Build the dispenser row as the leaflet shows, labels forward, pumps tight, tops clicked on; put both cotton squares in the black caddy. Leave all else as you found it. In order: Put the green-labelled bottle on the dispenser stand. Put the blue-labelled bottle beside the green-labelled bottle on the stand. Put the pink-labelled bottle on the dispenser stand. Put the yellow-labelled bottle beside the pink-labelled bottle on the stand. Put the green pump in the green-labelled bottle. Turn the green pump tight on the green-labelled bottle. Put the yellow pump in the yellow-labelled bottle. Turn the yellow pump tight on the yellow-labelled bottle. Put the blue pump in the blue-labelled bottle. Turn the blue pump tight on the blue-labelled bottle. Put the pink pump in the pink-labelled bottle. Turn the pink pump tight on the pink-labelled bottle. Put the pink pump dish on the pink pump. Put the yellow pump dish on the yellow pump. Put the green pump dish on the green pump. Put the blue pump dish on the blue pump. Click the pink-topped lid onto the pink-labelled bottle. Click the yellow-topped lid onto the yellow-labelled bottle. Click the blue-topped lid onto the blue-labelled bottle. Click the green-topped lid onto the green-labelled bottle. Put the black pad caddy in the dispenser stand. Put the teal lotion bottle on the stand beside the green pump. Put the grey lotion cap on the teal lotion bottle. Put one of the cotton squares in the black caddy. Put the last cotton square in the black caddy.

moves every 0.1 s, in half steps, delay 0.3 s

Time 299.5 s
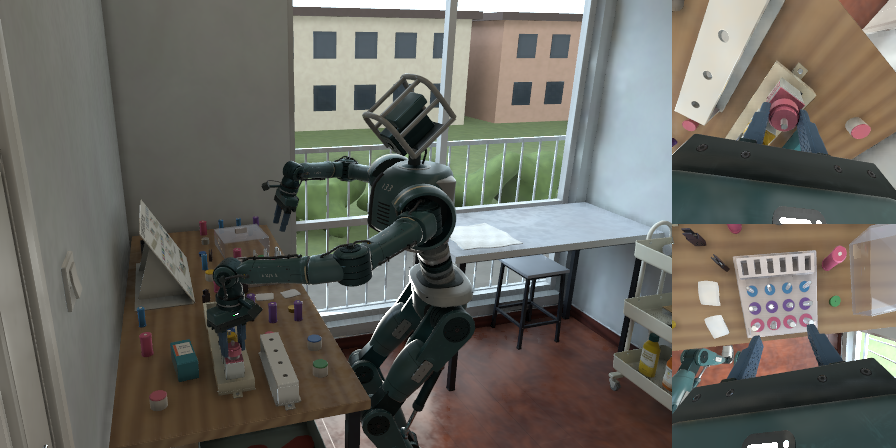C519 R448668734474597502458487590062e512626789 L437693557500600500424500434038e511628548

L498504501500554500500
L500504500500582500500
L500504500500600500500e500498500
L501504502500608500500
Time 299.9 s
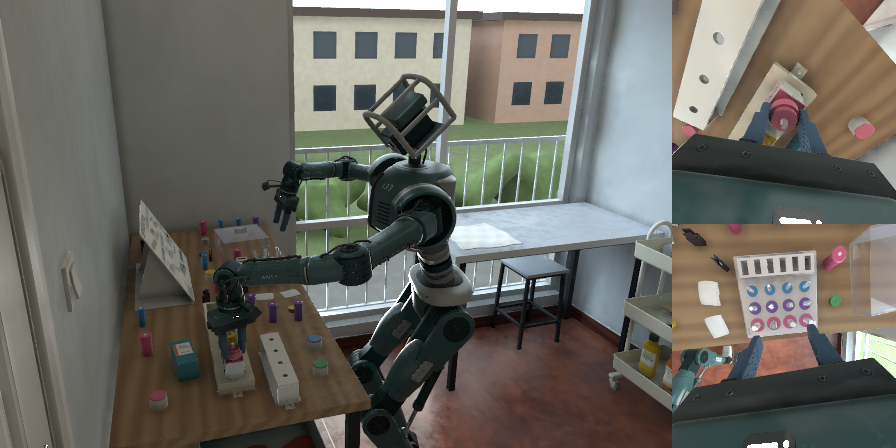C519 R448668734474597502458487590062e512626789 L437694557500600500419500441038e511627549

L501504502502610499500
L501504502502608499500
L501504502500608500500e502494499
L503504501500610500500
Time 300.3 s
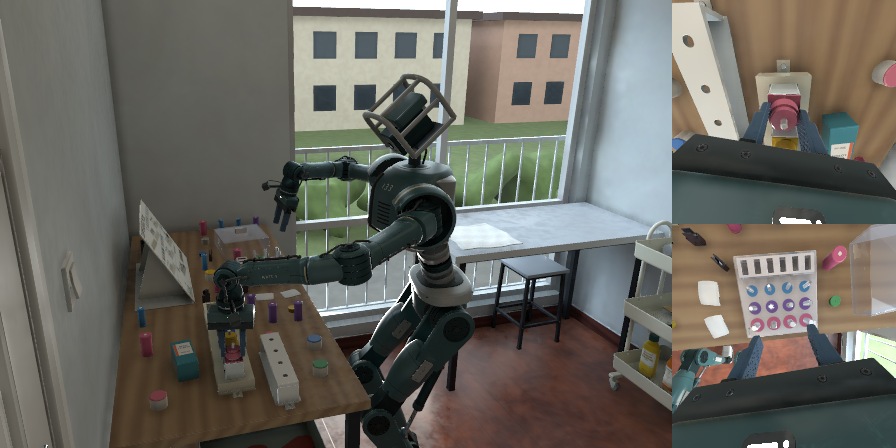C519 R448668734474597502458487590062e512626789 L437694557499600499400499505038e511627549

L502504499502610499500
L500504500502608499500
L501504502500608500500
L501504502500610500500e498498501
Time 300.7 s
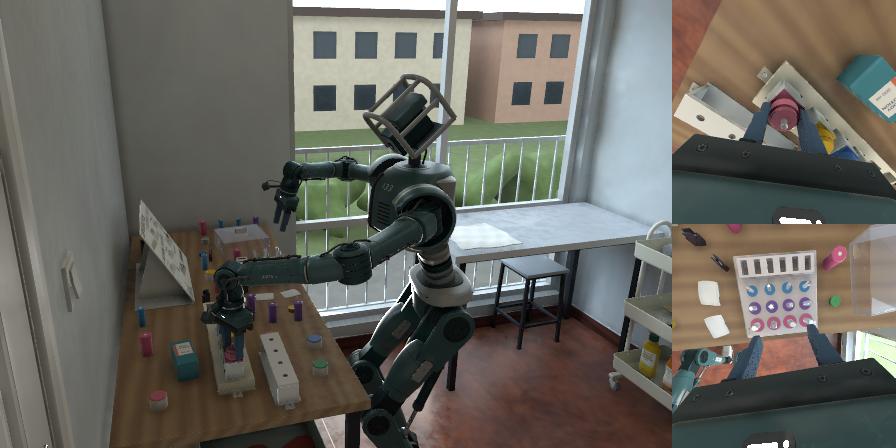C519 R448668734474597502458487590062e512626789 L437694557499600499435500576038e511627548

L502504499500608500500
L502504499500610500500
L502504499500608500500
L500504500500608500500e498496501
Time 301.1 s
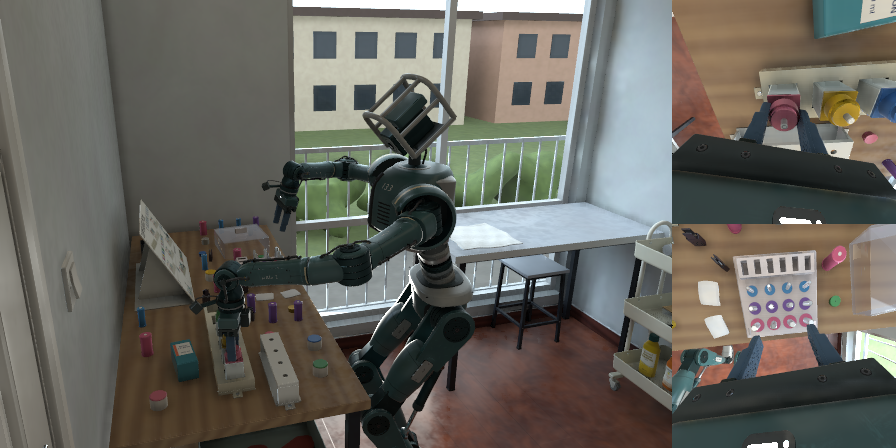C519 R448668734474597502458487590062e512626789 L437694557500600500510500599038e511627548

L500504500500608500500
L500504500500608500500
L500504500500608500500
L500504500501608502500e497498499
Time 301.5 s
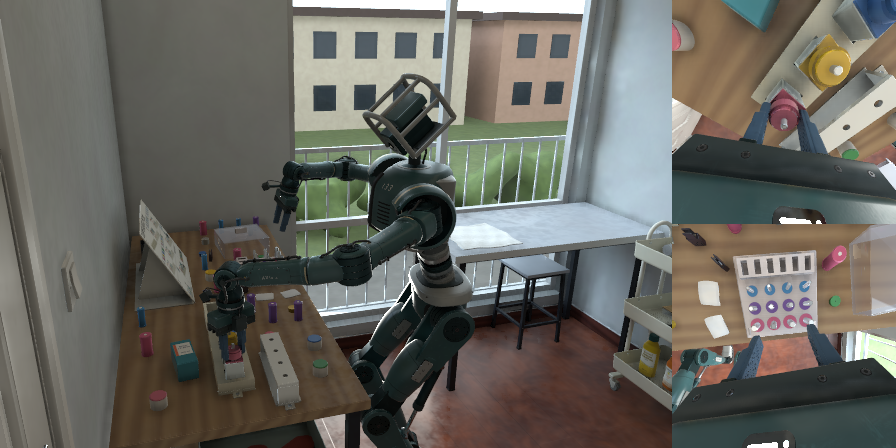C519 R448668734474597502458487590062e512626789 L437694557500600500579500561038e511627549

L500504500501608502500
L500504500501608502500
L500504500500606500500
L500504500500592500500
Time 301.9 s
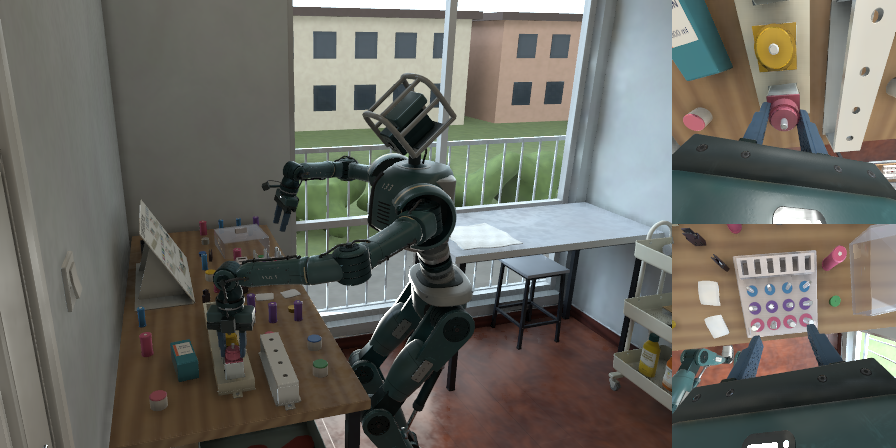C519 R448668734474597502458487590062e512626789 L437695557500600500599500485038e511627549

L500504500501568502500e499494498
L500504500501538502500
hold
L500504500502502499500
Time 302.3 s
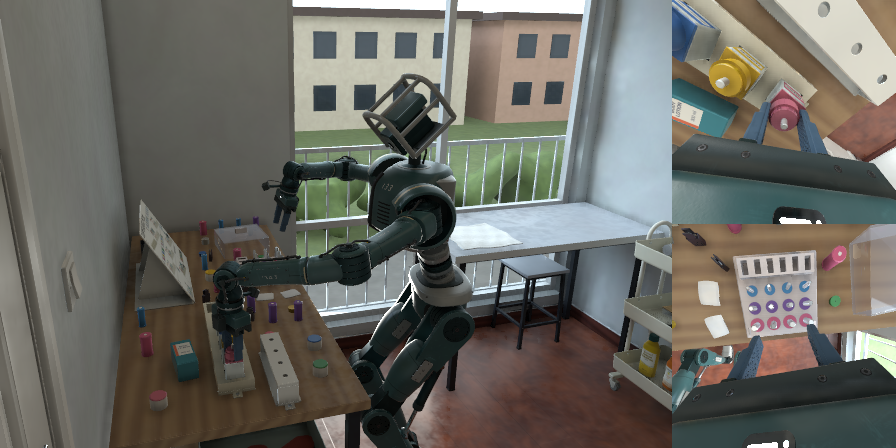C519 R448668734474597502458487590062e512626789 L437695557500600499561499421038e511627549

hold
hold
L500504500500500500510
hold
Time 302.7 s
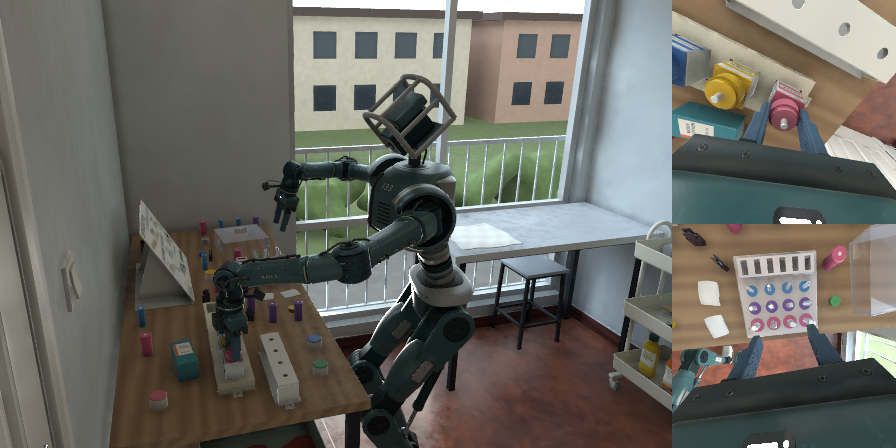C519 R448668734474597502458487590062e512626789 L437695557500600500547500412038e511626549

hold
hold
L501498502500494500500
L501496502500472500500
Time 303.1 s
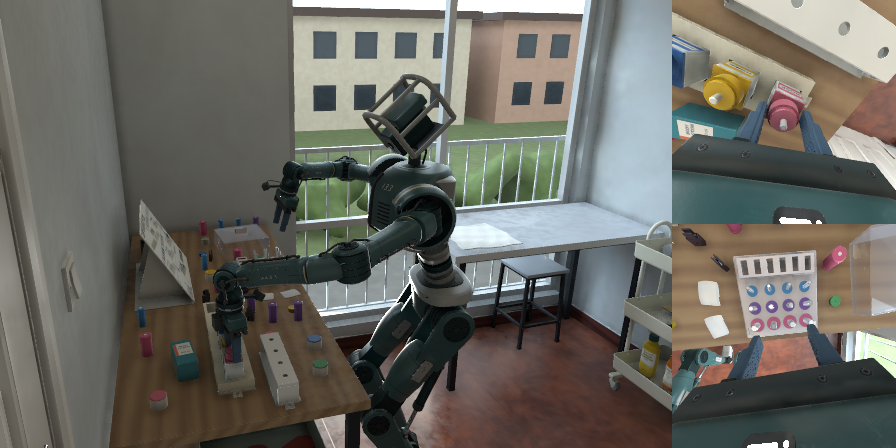C519 R448668734474597502458487590062e512626789 L437695557500600500546500411048e511627549

L500494500500446500500
L500496500500420500500
L500500500500402500500
L500500500500394500500
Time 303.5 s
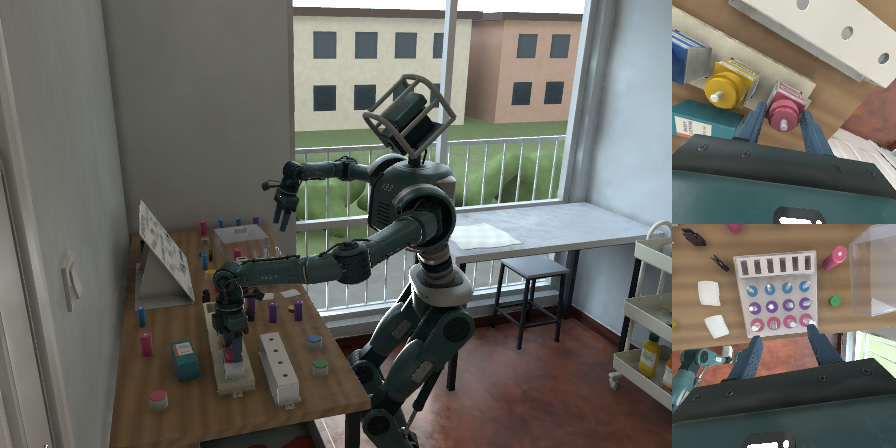C519 R448668734474597502458487590062e512626789 L437695557500600500554500416048e511626549

L500500500500392500500e502496499
L500500500502390499500
L500500500502392499500
L500502500499392498500
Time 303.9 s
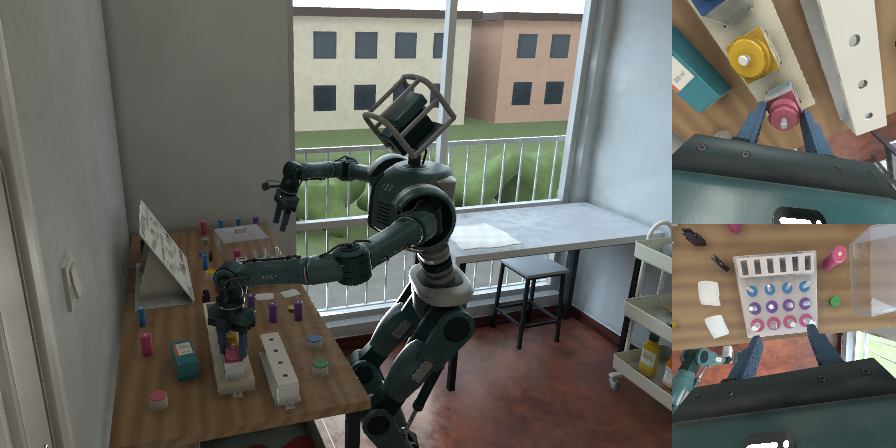C519 R448668734474597502458487590062e512626789 L437694557500600500595500469048e511627548

L500502500499392498500e498496501
L500500500500392500500
L500498500500392500500
L502500499502392499500
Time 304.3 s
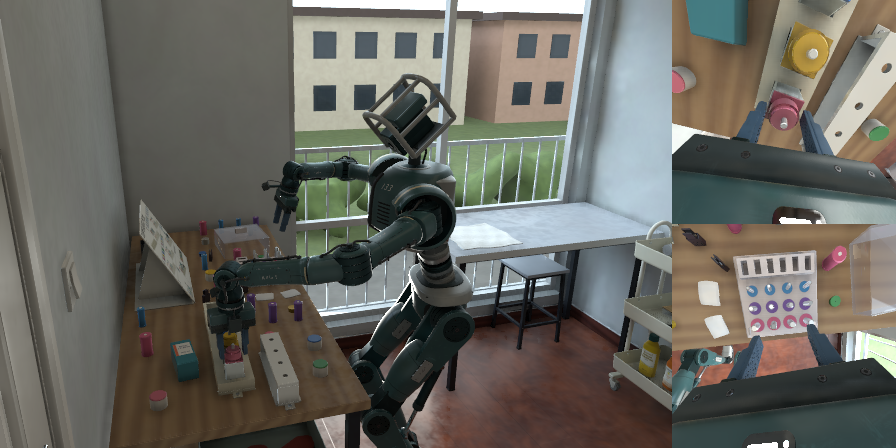C519 R448668734474597502458487590062e512626789 L437694557500600500588500548048e511627549

L500500500502392499500
L500500500499392498500e497496502
L500500500499392498500
L500500500500392500500
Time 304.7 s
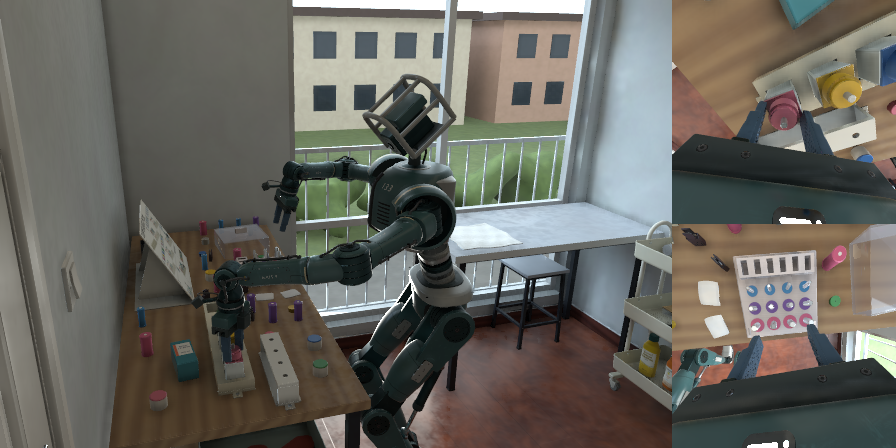C519 R448668734474597502458487590062e512626789 L437694557500600500526500597048e511627548

L500502500500394500500
L500500500500392500500e502500499
L500498500500392500500
L500498500500392500500
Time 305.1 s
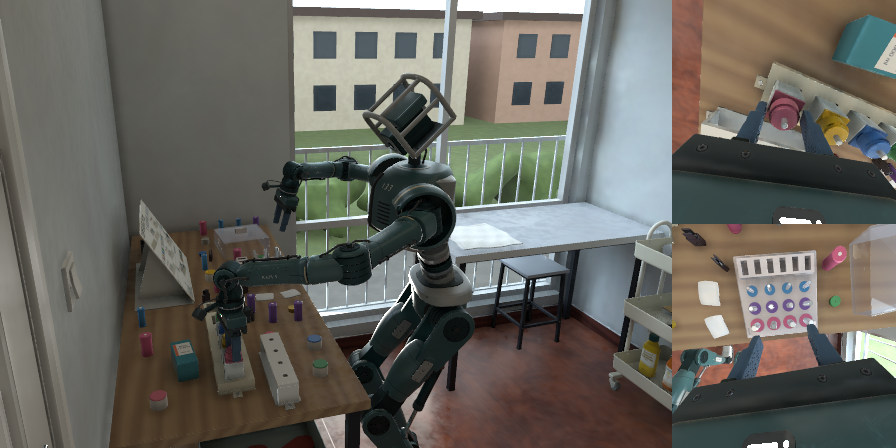C519 R448668734474597502458487590062e512626789 L437694557500600500448500585048e511627549

L500500500502394499500e500498500
L500502500502392499500
L500500500499396498500
L500500500499412498500
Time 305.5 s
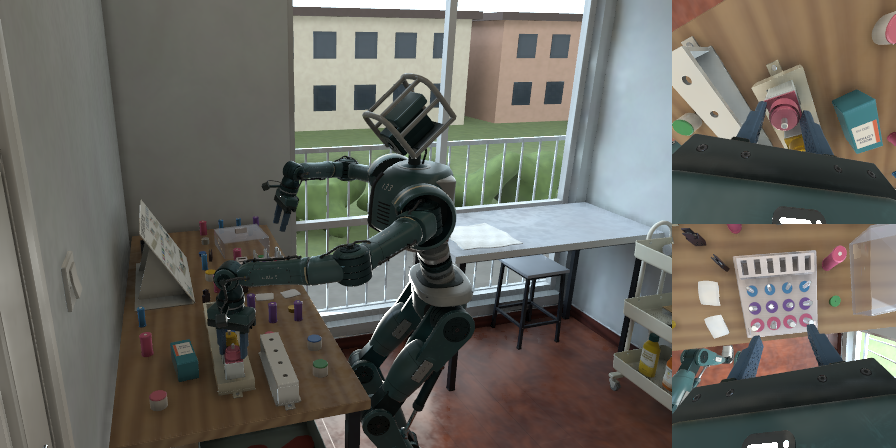C519 R448668734474597502458487590062e512626789 L437694557500600500402500521048e511628548

L500500500500430500500
L500500500500462500500
L500500500500488500500
L500500500500498500500
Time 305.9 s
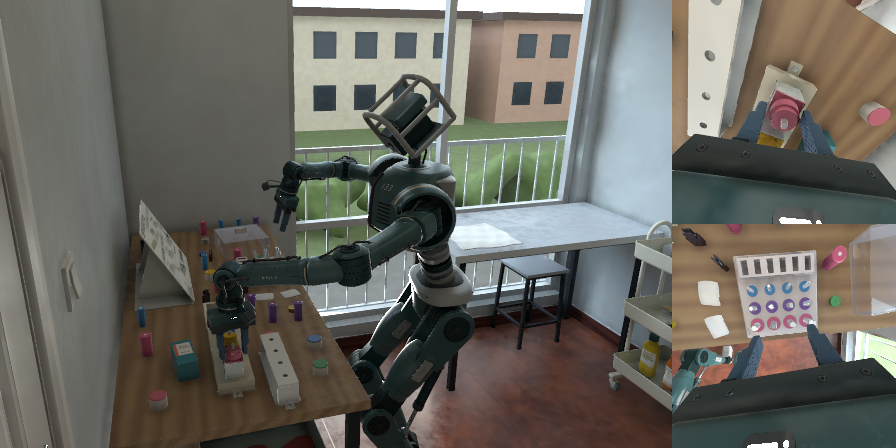C519 R448668734474597502458487590062e512626789 L437694557500600500414500449048e511628549

hold
L500500500500500500475
hold
hold
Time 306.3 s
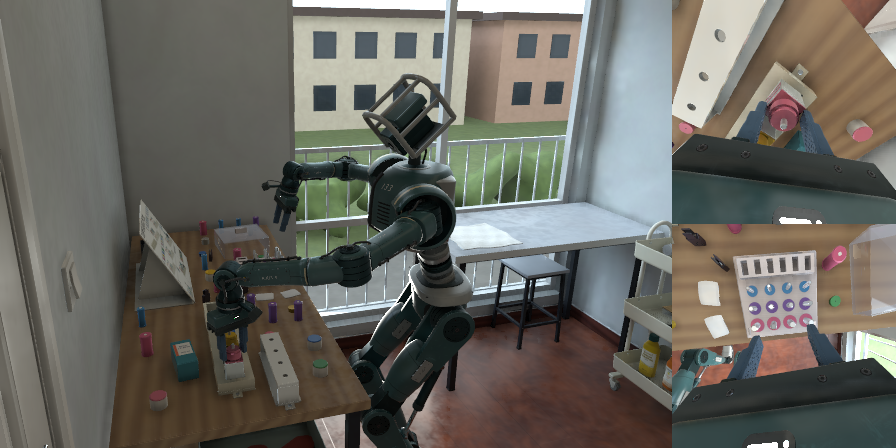C519 R448668734474597502458487590062e512626789 L437694557500600500425500434048e511628549

hold
L501500502500506500500e502494499
L501500502500528500500e502494499
L500500500500554500500
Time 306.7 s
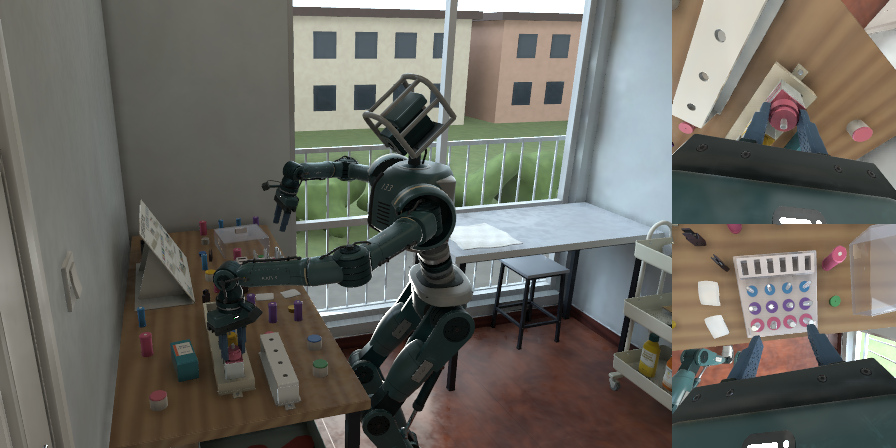C519 R448668734474597502458487590062e512626789 L437694557500600500425500434038e511628549

L500500500500580500500
L500500500500598500500
L500502500501606502500e497496499
L500502500501608502500
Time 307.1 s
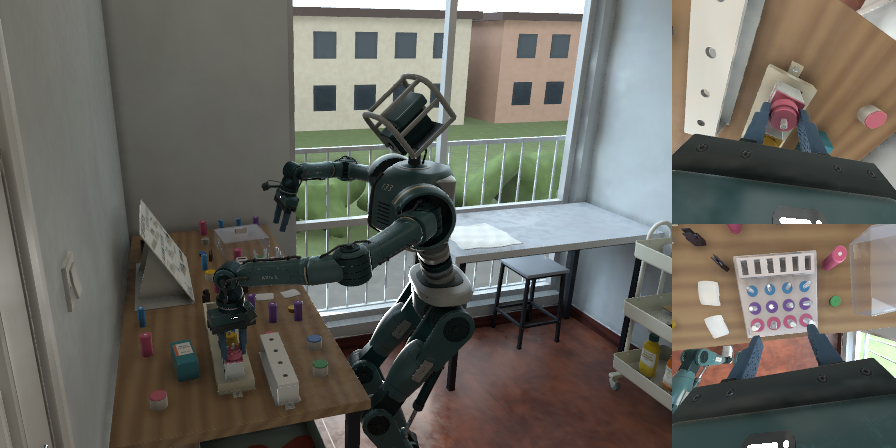C519 R448668734474597502458487590062e512626789 L437694557500600500409500459038e511628549

L501500502500606500500
L501502502500608500500
L501502502502608499500e498496501
L501502502502608499500
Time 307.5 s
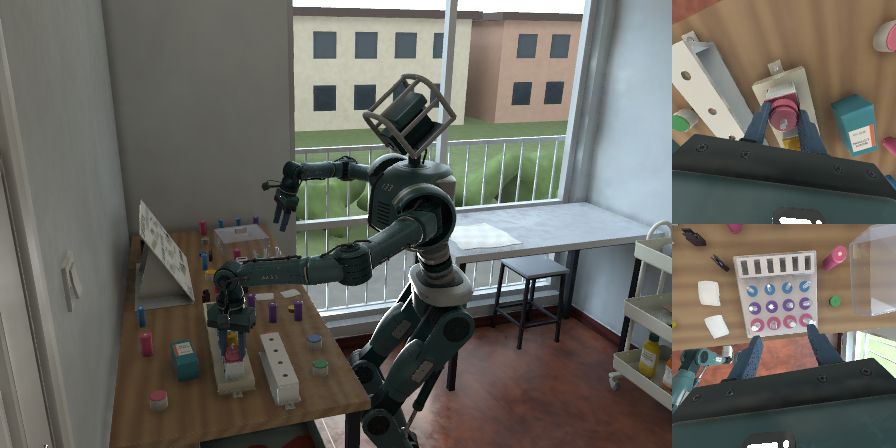C519 R448668734474597502458487590062e512626789 L437694557499600500406500535038e511627548

L500502500502608499500
L501502502502608499500
L501502502500608500500
L501502502500608500500e500496500
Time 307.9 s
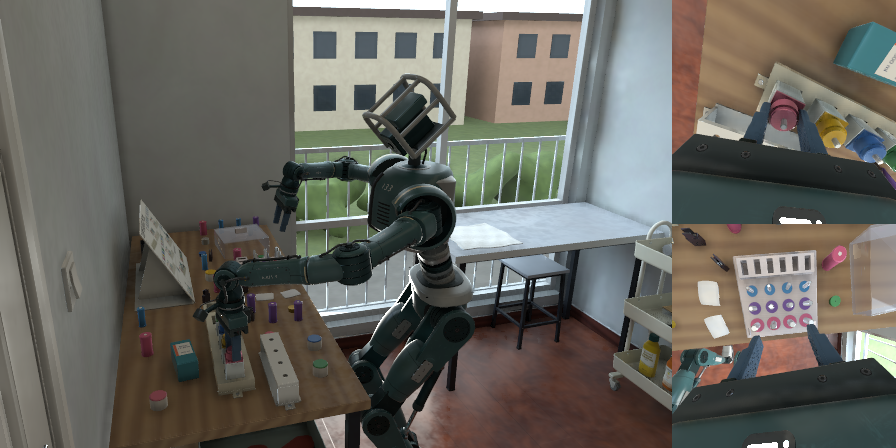C519 R448668734474597502458487590062e512626789 L437694557500600500461500592038e511627548

L500502500502608499500
L500502500502608499500
L501502502501608502500
L503502501501608502500e501496497
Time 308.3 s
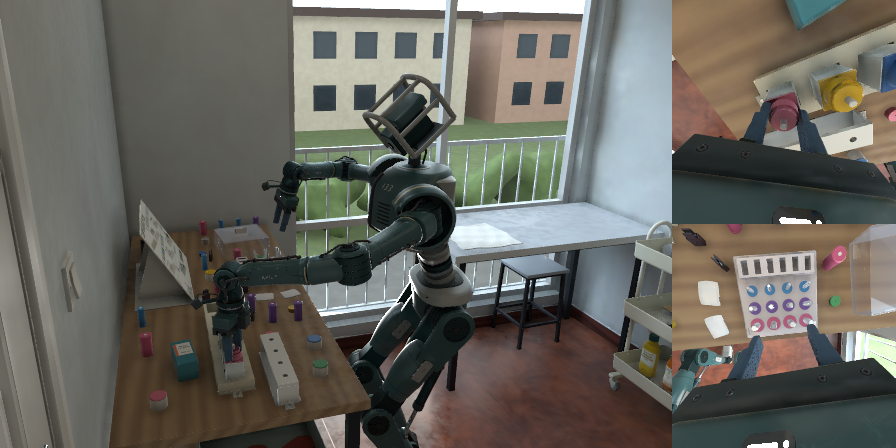C519 R448668734474597502458487590062e512626789 L437695557500600499540501592038e511627549

L500502500502608499500
L500502500502606499500
L501502502500608500500
L503502501500608500500e502498499
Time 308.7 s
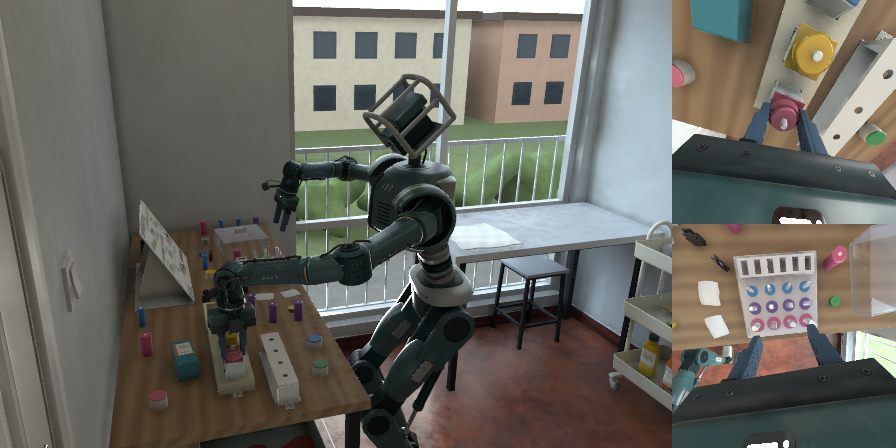C519 R448668734474597502458487590062e512626789 L437695557499600500594501534038e511627548

L502502499500608500500
L502502499502606499500
L500502500500592500500
L500500500500576500500e498494501
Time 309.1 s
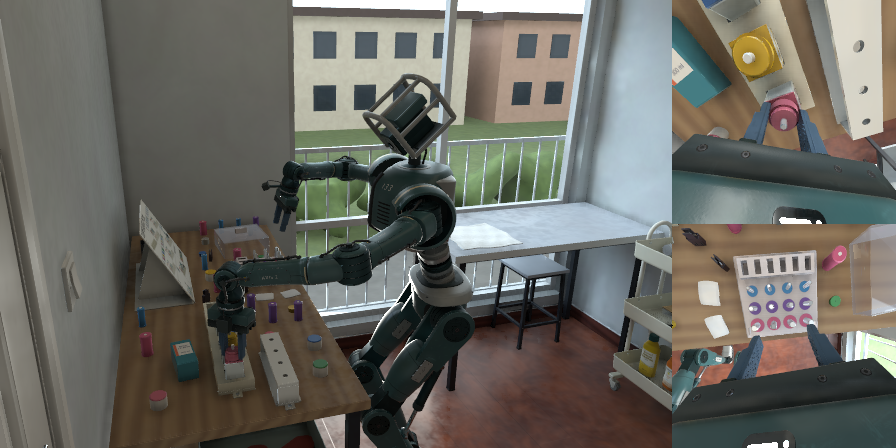C519 R448668734474597502458487590062e512626789 L437695557499600500590500457038e511627549

L500502500500546500500
L500502500500520500500
hold
hold
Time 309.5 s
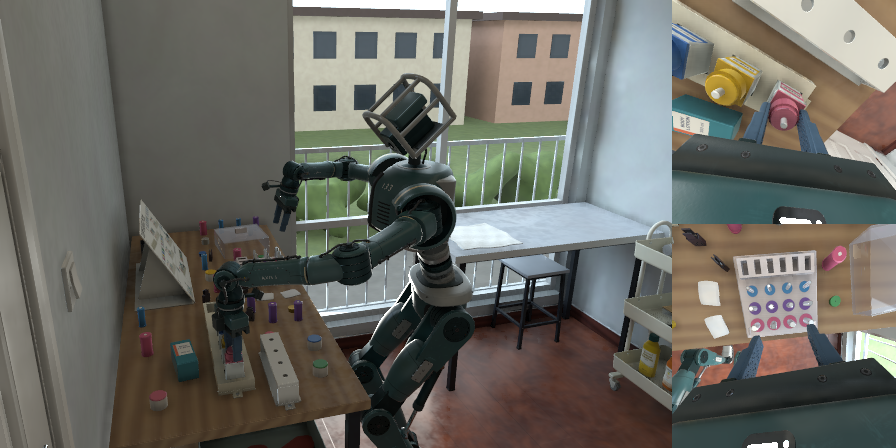C519 R448668734474597502458487590062e512626789 L437695557500600500551500414039e511627549

L500502500500504500510
hold
hold
L500498500
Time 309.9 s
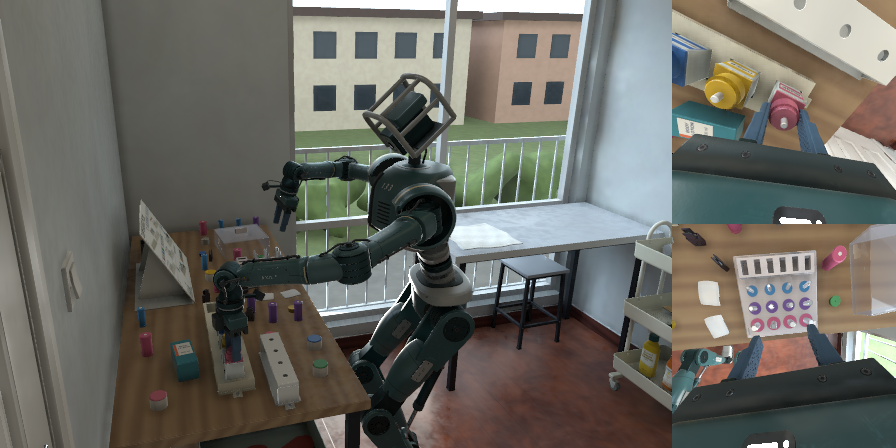C519 R448668734474597502458487590062e512626789 L437695557500600500548500412038e511627549

hold
hold
hold
L500490500
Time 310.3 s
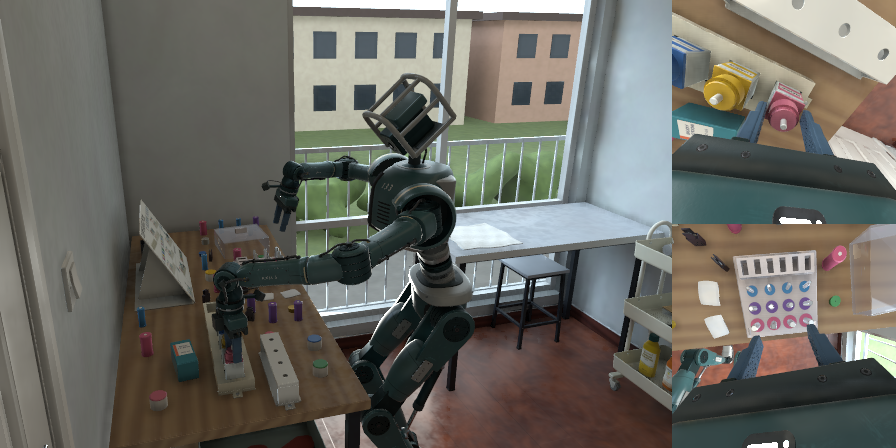C519 R448668734474597502458487590062e512626789 L437695557500600500547500412048e511627549

L500476500500498500500
L500460504500496500500
L502450511500488500503
L506452527501466497500
L509460544501440494500
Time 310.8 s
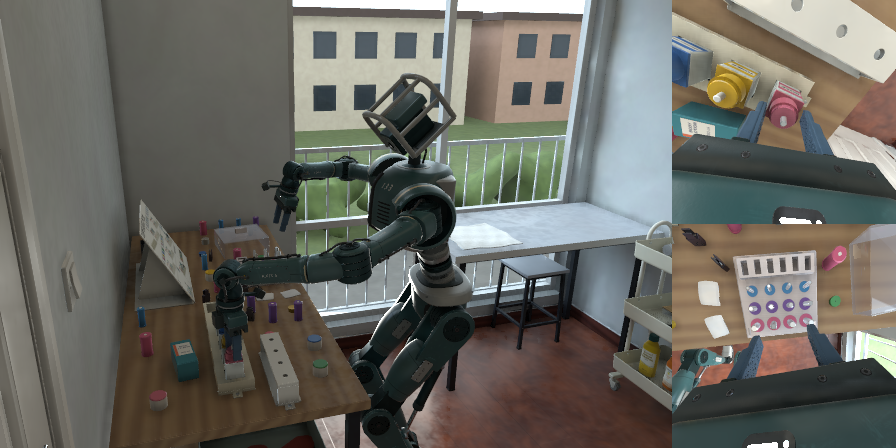C519 R448668734474597502458487590062e512626789 L437693557500600500547500412048e511626548

L514468562500420493500e492484505
L515476571499408491500e491484508
L517482577498400489500
L517488577498400489500
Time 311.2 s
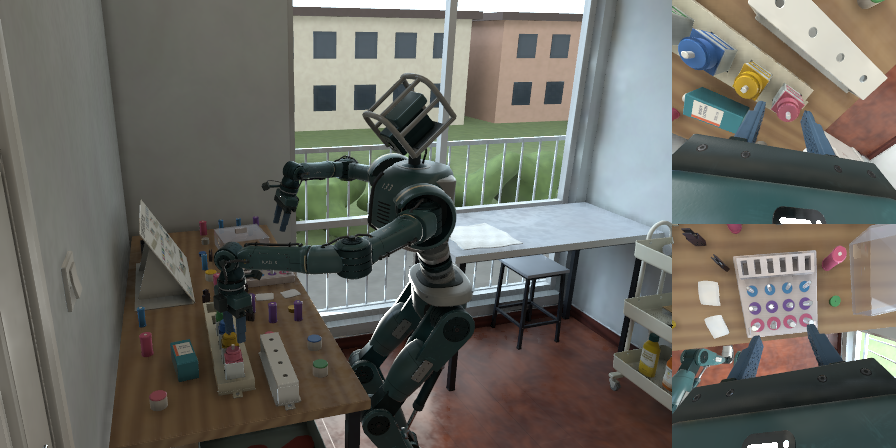C519 R448668734474597502458487590062e512626789 L438683563501600501568499426051e511622548

L517494577495402489500
L518500576494402487500
L516504573493406490500e480500520
L516510568492408491500e481496519
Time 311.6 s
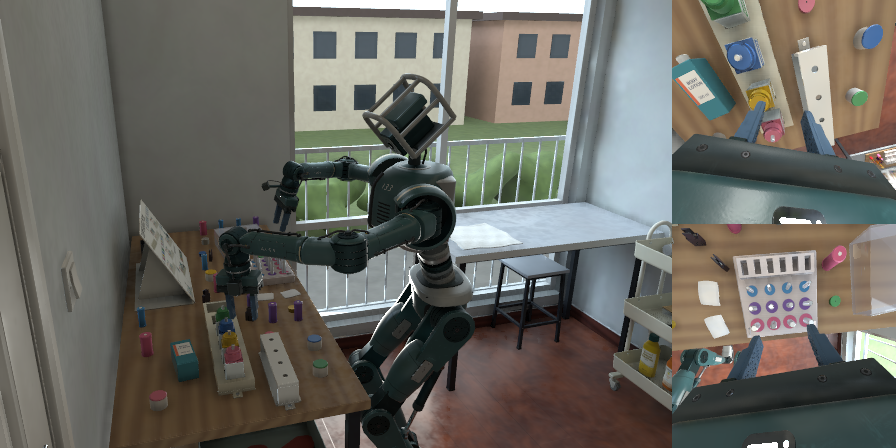C519 R448668734474597502458487590062e512626789 L442678579507600502599494489051e508620550

L514524562491406489500
L513538556490404488500
L512550552489402486500
L511558550487402487500
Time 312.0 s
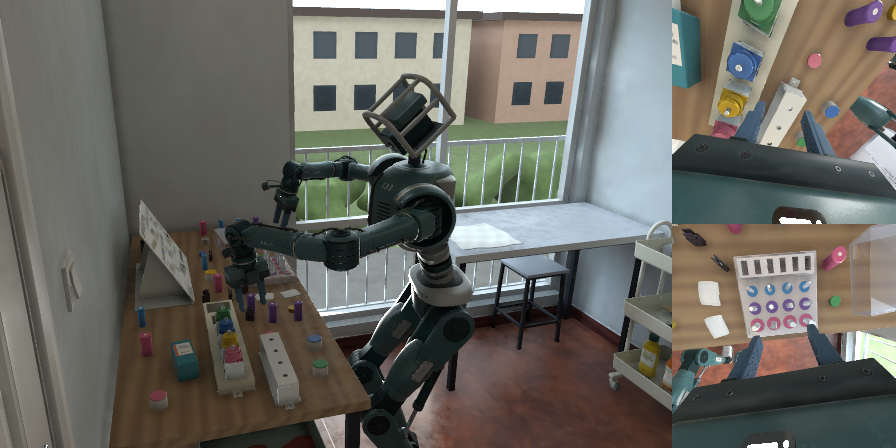C519 R448668734474597502458487590062e512626789 L446679595512599504582488556051e504620555

L510558548485404488500e481526529
L509554544485412488500e482520528
L508542535489432490500
L506530524491456494500
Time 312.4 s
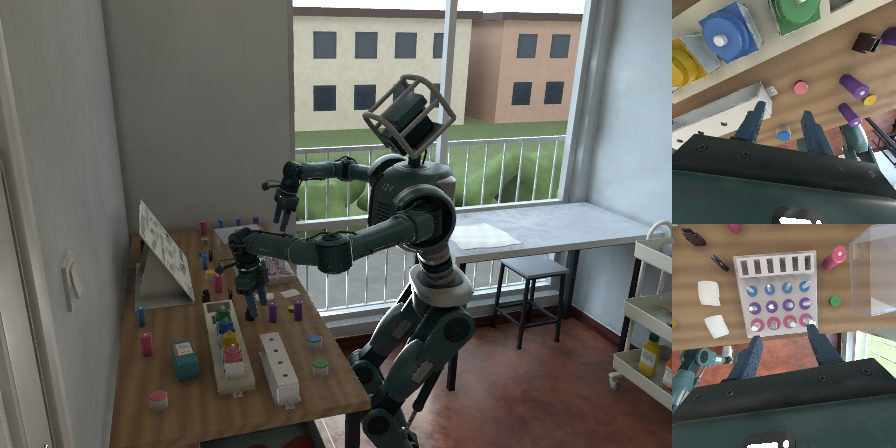C519 R448668734474597502458487590062e511626789 L448689606517598506523490597051e500626560

L503516512496478498500
L500508504
L500502500500498500500
L500500500500500500500
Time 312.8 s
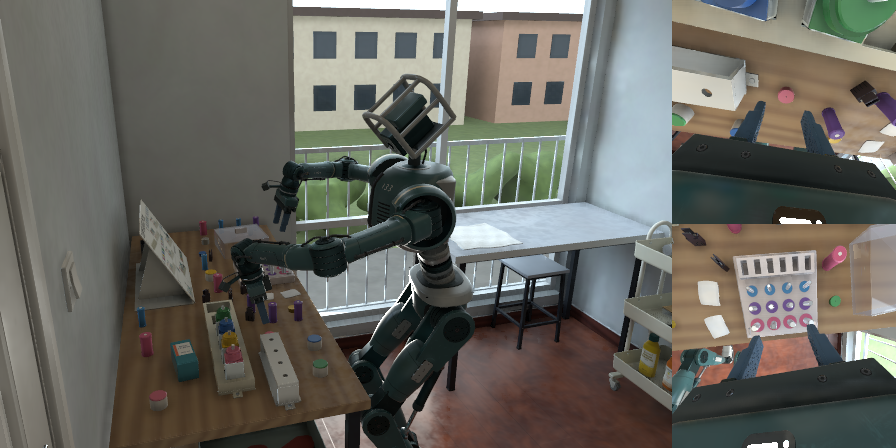C519 R448668734474597502458487590062e512626789 L450699614521598507472499596051e497630565

hold
hold
L501506502
L503516501
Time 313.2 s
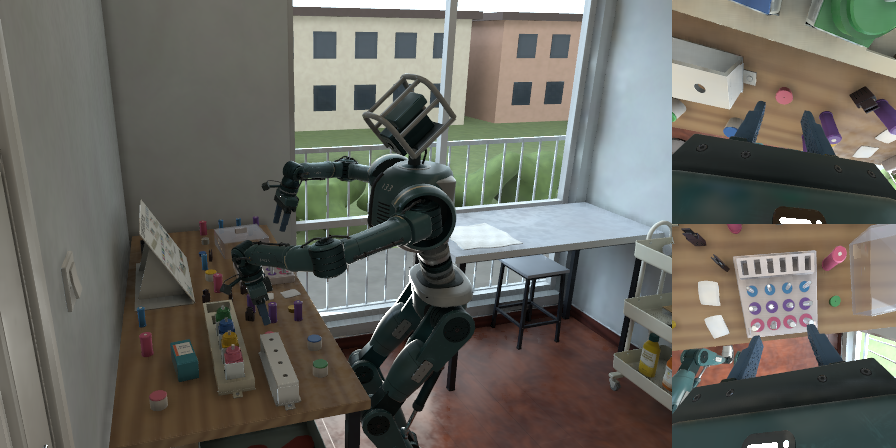C519 R448668734474597502458487590062e512626789 L450700615521597507469500595051e497630566

L506528501500498500500
L507536503
L507540503
L507542503
L508538502
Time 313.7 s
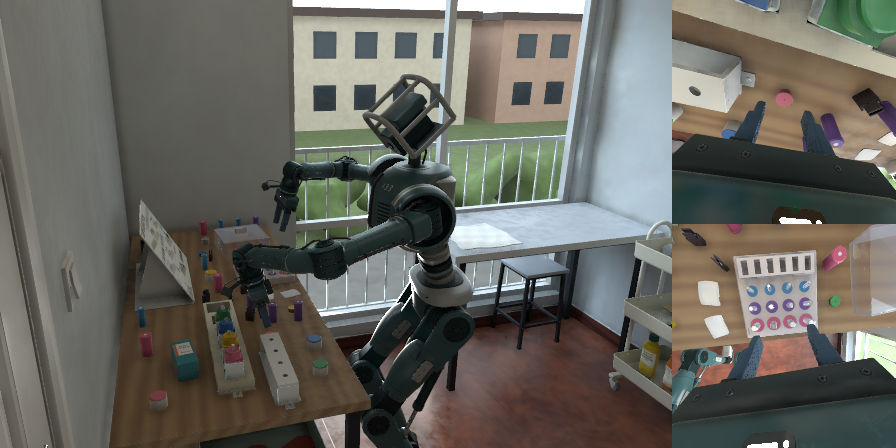C519 R448668734474597502458487590062e512626789 L451702615521597507468500595051e497632566

L507530500500498500500
L504520500
L501514502
L501506502
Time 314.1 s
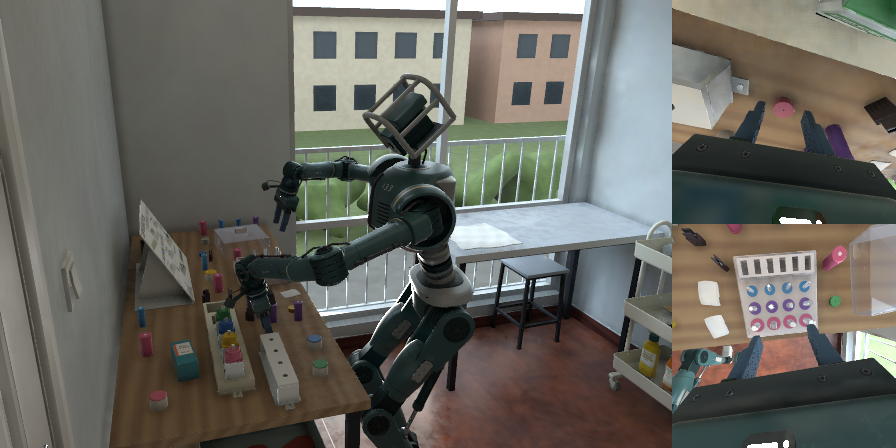C519 R448668734474597502458487590062e512626789 L452712616521597507468500595051e497636567

hold
hold
hold
L500500500500500500464
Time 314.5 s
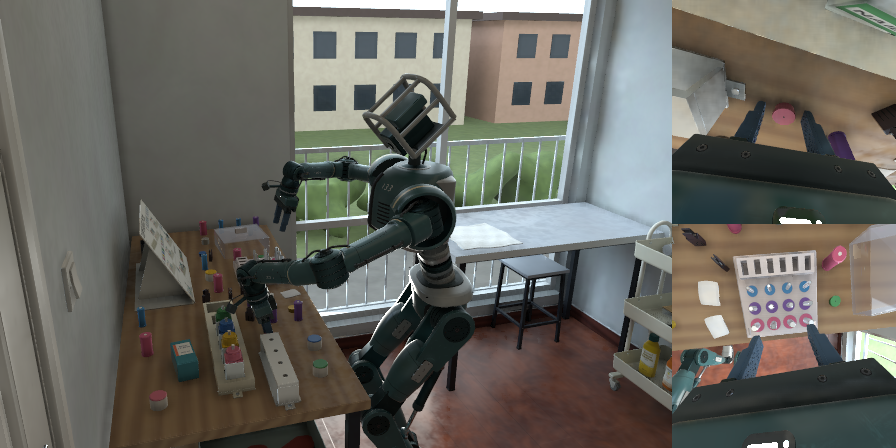C519 R448668734474597502458487590062e512626789 L453715616521597508467500594051e498638567

hold
hold
hold
hold
hold
